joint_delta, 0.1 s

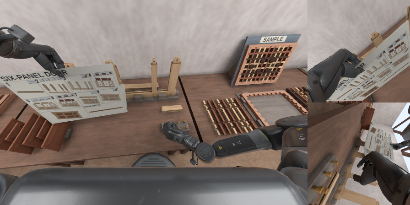R joints 56 54 -124 134 -56 -52 33, 294 -88 130, 90 8 -43, -7 100 5, 15, tips 15 26 125, 15 68 126, 6 44 74, -10 40 66, -22 40 59. L joints 80 83 -52 121 80 -85 37, 393 371 411, 0 0 -100, -100 -2 0, 0, tips 16 -40 125, 22 -54 125, 6 -51 125, -12 -49 121, -28 -51 109. Torso joints 395. Base. Head 0 55. Camera 62 1 677, 57 0 -82, 0 -100 0

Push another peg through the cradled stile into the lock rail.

R486482496461496516489501t500500500i500500500m500500500r500500500l500500500 L501500501500500499501501t500475489i498514494m499510494r500503498l501501500 B500500500
